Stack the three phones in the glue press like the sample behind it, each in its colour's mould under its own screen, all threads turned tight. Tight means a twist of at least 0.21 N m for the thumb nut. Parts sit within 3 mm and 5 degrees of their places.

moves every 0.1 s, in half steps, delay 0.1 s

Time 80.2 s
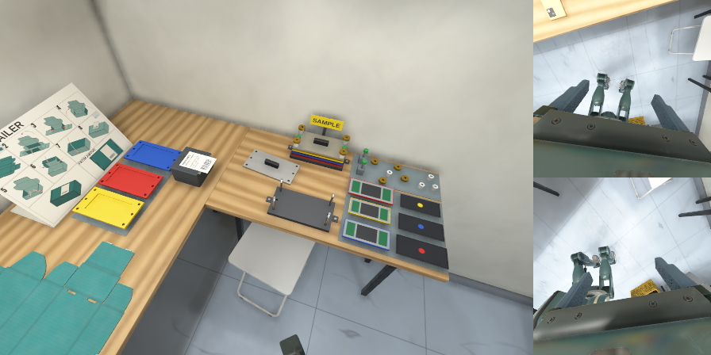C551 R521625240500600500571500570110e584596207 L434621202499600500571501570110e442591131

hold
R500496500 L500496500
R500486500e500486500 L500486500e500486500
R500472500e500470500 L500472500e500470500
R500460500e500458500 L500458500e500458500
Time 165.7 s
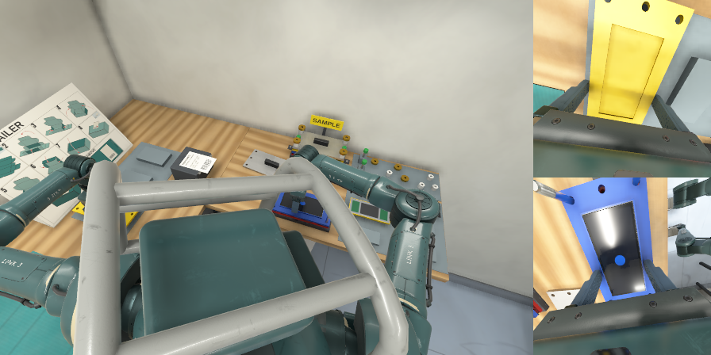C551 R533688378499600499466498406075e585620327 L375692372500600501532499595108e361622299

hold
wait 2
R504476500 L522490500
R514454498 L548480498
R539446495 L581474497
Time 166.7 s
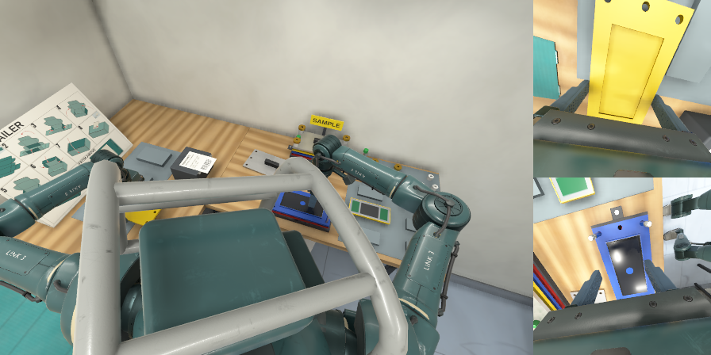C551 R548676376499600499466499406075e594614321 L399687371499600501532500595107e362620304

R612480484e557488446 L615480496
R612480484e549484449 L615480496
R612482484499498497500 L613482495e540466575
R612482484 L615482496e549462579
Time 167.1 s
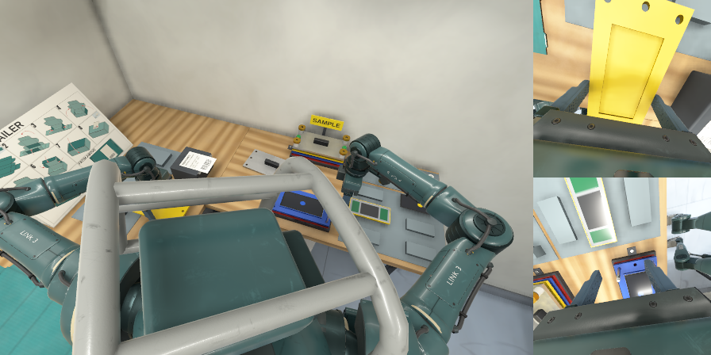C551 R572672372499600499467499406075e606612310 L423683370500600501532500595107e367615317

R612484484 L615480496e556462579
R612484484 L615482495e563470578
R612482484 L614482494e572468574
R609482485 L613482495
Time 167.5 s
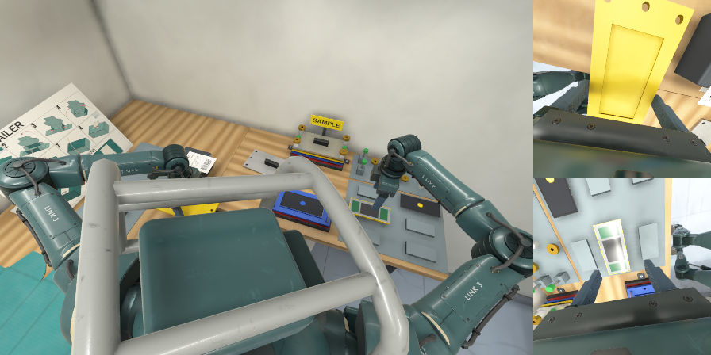C551 R595668369499600499467499405075e614611299 L447679368499600500532500595107e379608334

R602484485 L615480496501502498500
R582486489 L615480496
R560490493 L613482495
R531494496 L613484495e602482546
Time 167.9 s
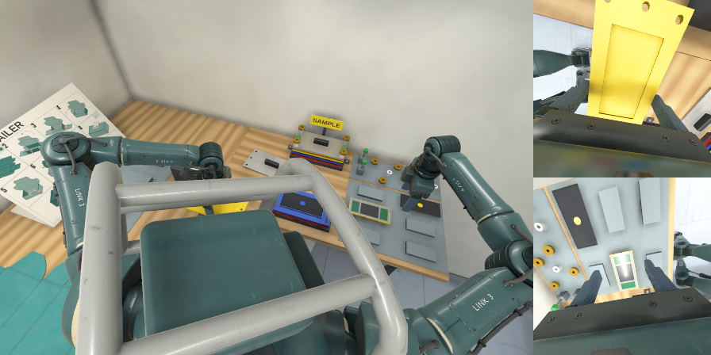C551 R613665366499600500467499405075e618611293 L468676367500600501533500594107e397602348

L615486495e606484539
L615490496e608490531
L615494496e607498524
R500500500 L615496496e609500516
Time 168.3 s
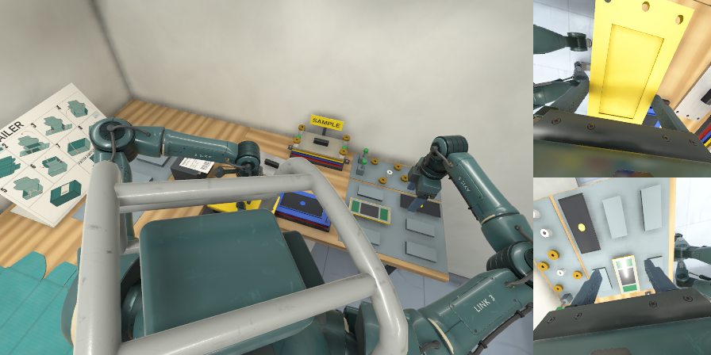C551 R617665366499600500467499405075e618611292 L495673366500600500533500594107e420599357

L615498495
L615496495
L613496495
L610498496
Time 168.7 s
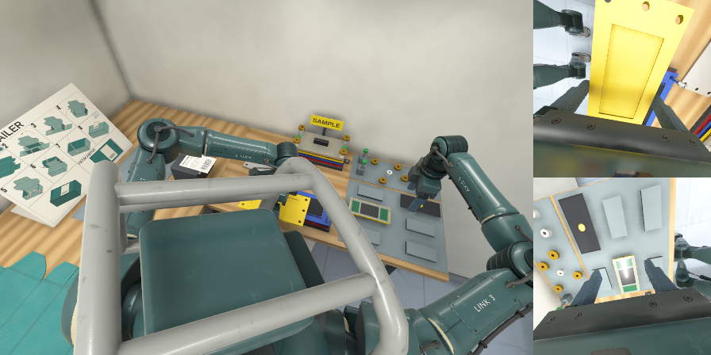C551 R617665366500600500467499405075e618611292 L519673365500600500533500594107e443601359

L604498495
L582500498
L557502498
L529502501
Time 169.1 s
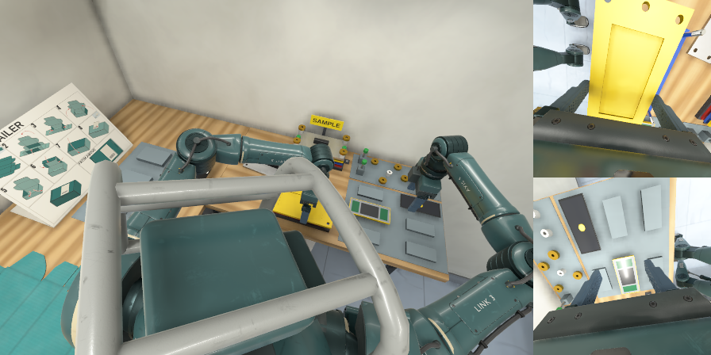C551 R617665366500600500467499405075e618611292 L539673363500600500533500594107e464604355

hold
L499498502500500500500
hold
hold
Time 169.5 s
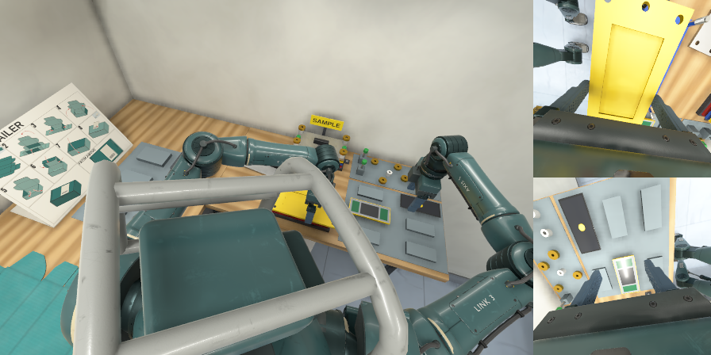C551 R617665366500600500467499405075e618611292 L542673363500600501533499594107e467605354

L499500502
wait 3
L501500516
L501502532
L500504543
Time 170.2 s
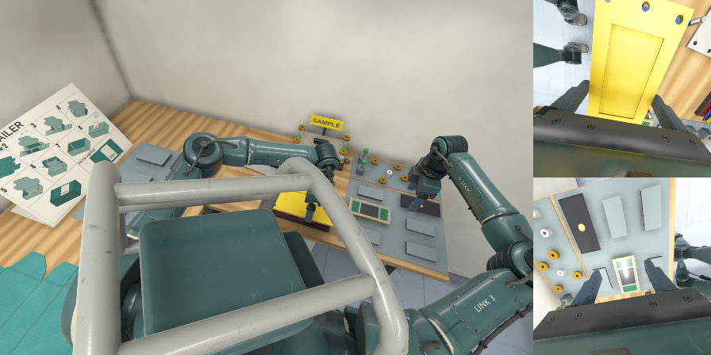C551 R617665366500600500467499405075e618611292 L542673365500600501533499594107e468606354

L498504542
L499506538
L499508529502500501500
L501504516
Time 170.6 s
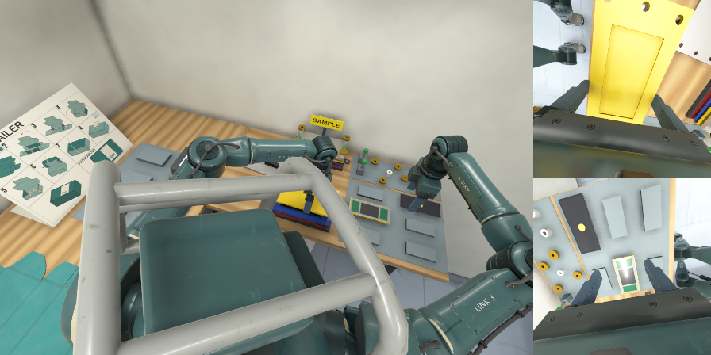C551 R617665366500600500467499405075e618611292 L542674374500600500533500594107e469608353

hold
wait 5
L500500500
L501500498498498499500
L501504498
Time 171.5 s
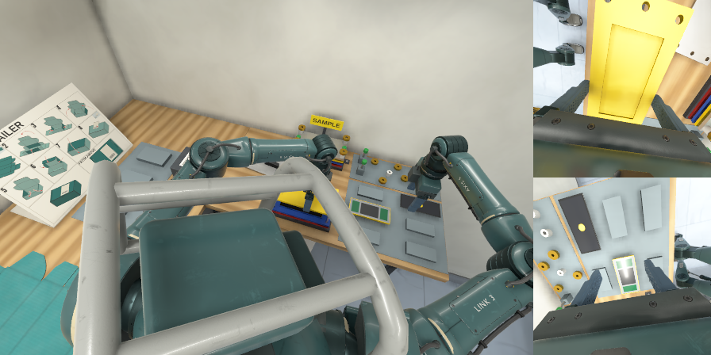C551 R617665366500600500467499405075e618611292 L542675375500600501533499594107e470609353

L500506500
L500510500
L500510500
L500512500
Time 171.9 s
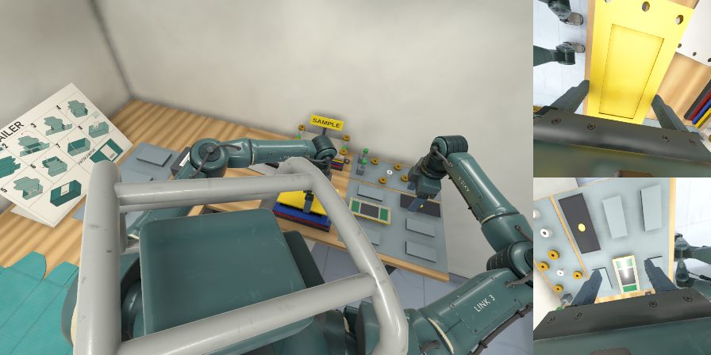C551 R617665366500600500467499405075e618611292 L542676375500600500532500595107e470610353

L500510500
L500510500
L500510500
L500508500
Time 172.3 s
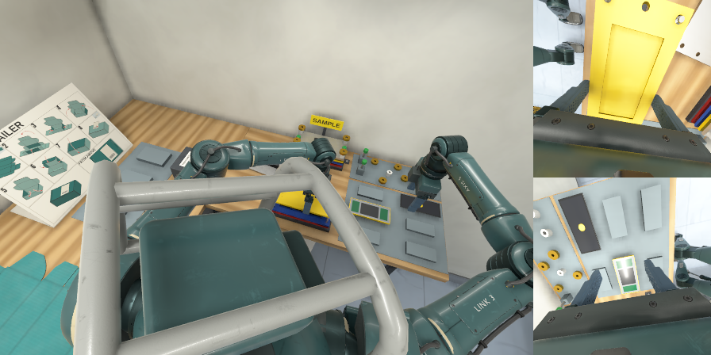C551 R617665366500600500467499405075e618611292 L542679375500600500532500595107e470611353

hold
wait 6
L500500500
L501502498501502503500
L501504498
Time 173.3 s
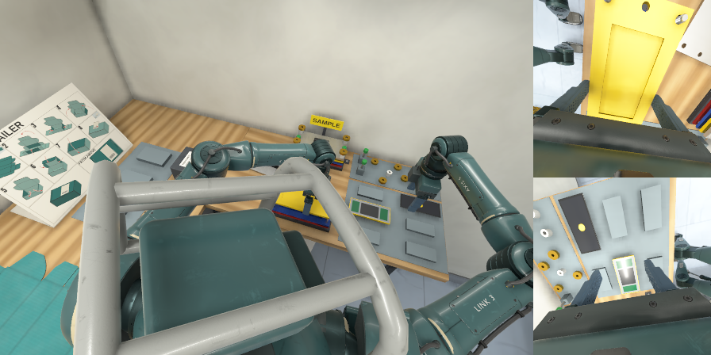C551 R617665366500600500467499405075e618611292 L542680375500600500532500595107e470612353

L500504500
L499504502
L498506499
L498508499
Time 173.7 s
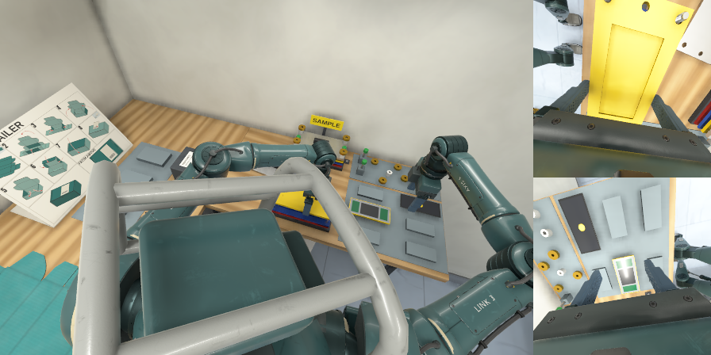C551 R617664366500600500467500405075e618611292 L542680375500600501533499594107e471612353

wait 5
L497510501
hold
L498510499
L498510499499498502500
hold
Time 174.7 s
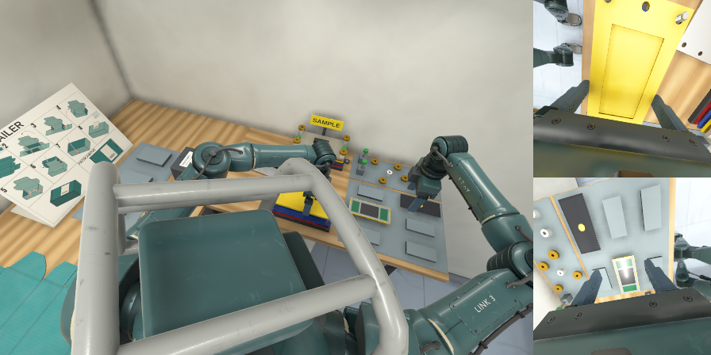C551 R617664365500600500467500405075e618611292 L542680375500600501533499594107e471612353

L496512498
L496512500497498501500
hold
hold
L497512501
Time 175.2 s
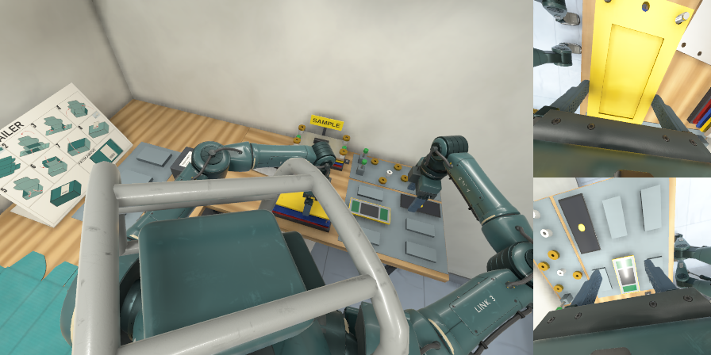C551 R617664365500600500467500405075e618611292 L542680375500600502533498594107e471612353

L498514499
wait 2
L497514501
L496514500493498501500
hold
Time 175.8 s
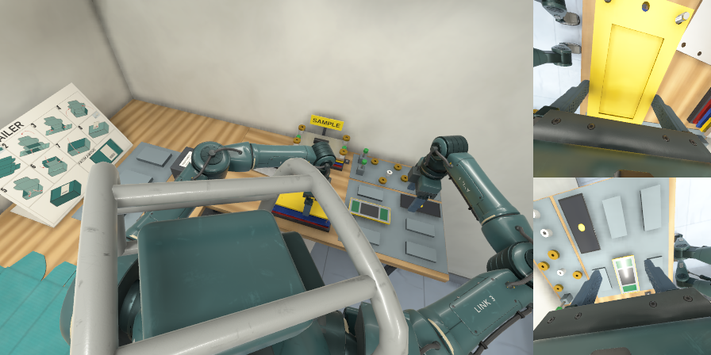C551 R617664365500600500467500405075e618611292 L542680375500600502533498594107e471612353

L497516501493500501500
hold
hold
L497518501495498502500
L496518500
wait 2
L496520500
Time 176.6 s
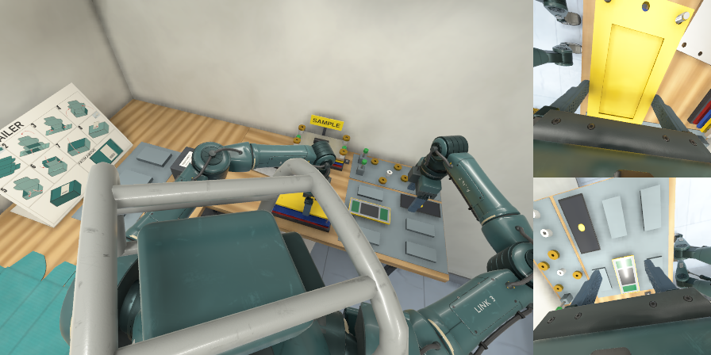C551 R617664365500600500467500405075e618611292 L542680375500600502533498594107e471612353

hold
hold
L496522500
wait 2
L496516500
L496512498
hold
L496512498
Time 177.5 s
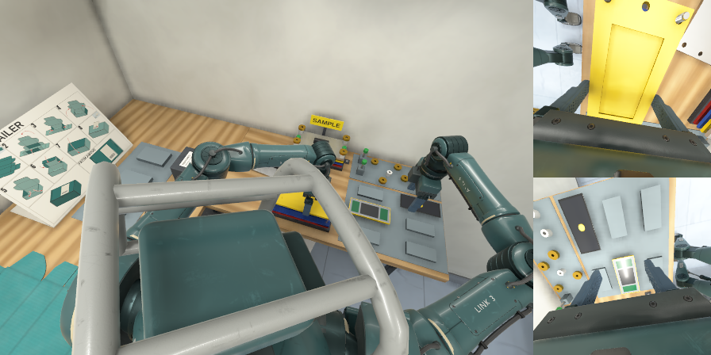C551 R617665365500600500467500405075e618611292 L542680375500600501533499594107e471612353

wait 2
L496508498
L496506498
hold
L500500500
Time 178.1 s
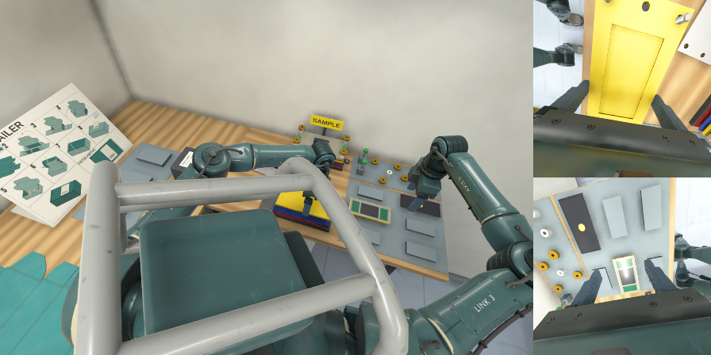C551 R617665366500600500467499405075e618611292 L542681375499600499533501594107e471613353

hold
hold
hold
L500514500503500499500
L502528501505500498500
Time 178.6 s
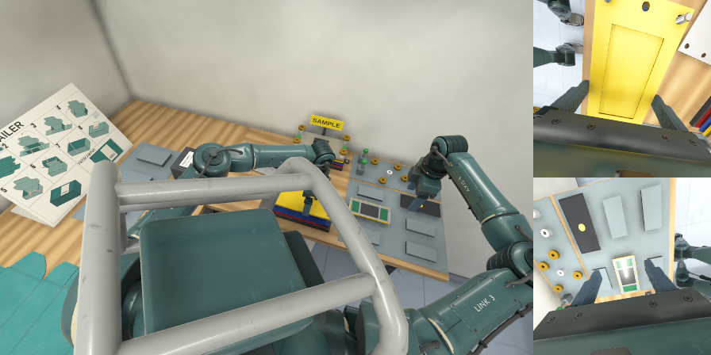C551 R617664366500600500467499405075e618611292 L542681375500600499533501595107e471613353

L500532500
L500522500
L500510500
hold
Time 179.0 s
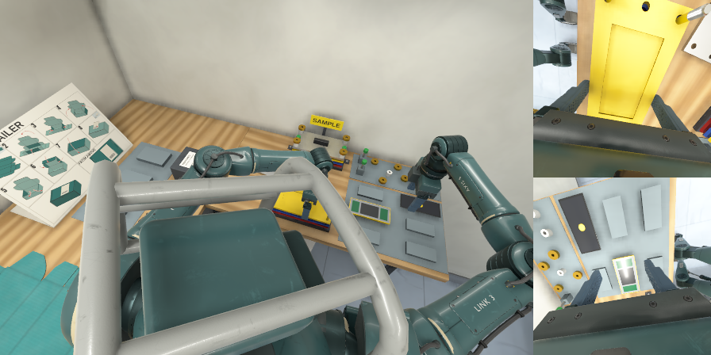C551 R617664366500600500467499405075e618611292 L542687375500600501533499595107e471616353

hold
hold
L500500500500500500510
hold
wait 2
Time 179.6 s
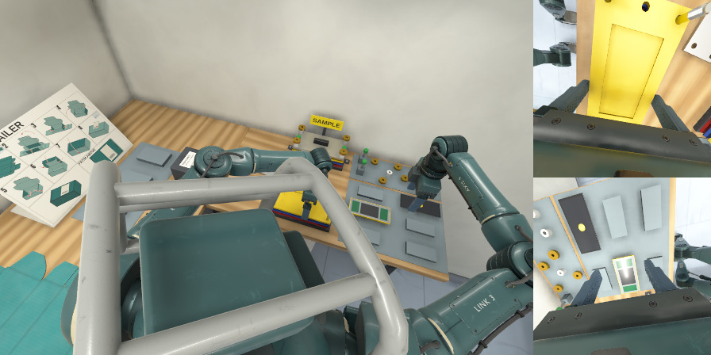C551 R617665366500600500467499405075e618611292 L542687375500600501533499595110e471616353

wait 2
R481520506500498500500 L496478498
R460540515 L490454497
R439562522 L474444493
R428572526 L454448485
R423580527 L426458477e419450521
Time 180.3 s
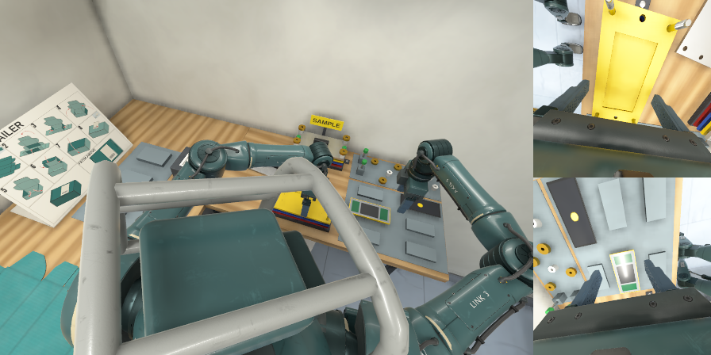C551 R610672368500600499468499405075e617613295 L539680374500600501533499595110e467611355

R424576526501500503500 L408466473
R438562520 L398472470
R457544514 L398474467
R478522509 L396476466
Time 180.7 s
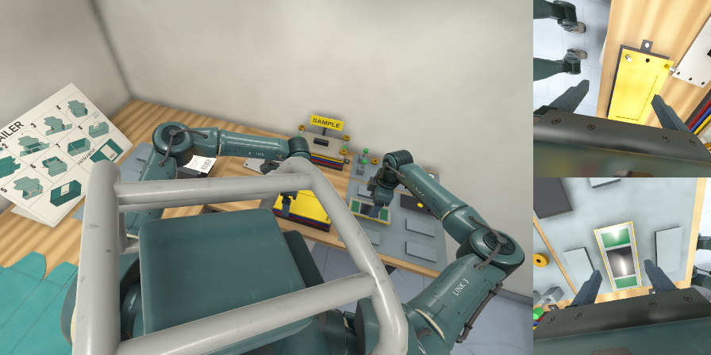C551 R595687373499600499468499405075e612619303 L522672369501600502533498595110e448601358

L396478466
L395484468
R500500500500498500500 L395490468e397484478
R500500500 L393492467
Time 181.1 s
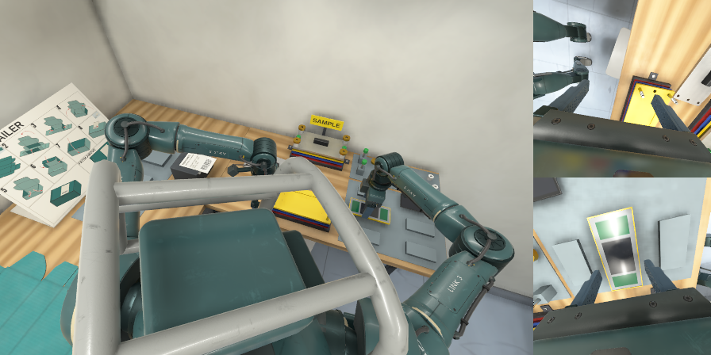C551 R592690375499600499468499405075e611621305 L500667362501600502533498595110e426597357

L393492467497500501500
L392494469
L392494469
L397494469
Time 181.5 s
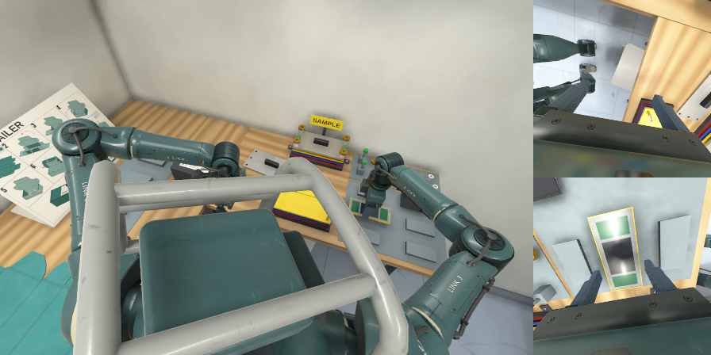C551 R592690375499600499469499405075e611621305 L481665356501600501533499595110e403596350

L403494470e410514435
L421496475
L444498482
L471500491
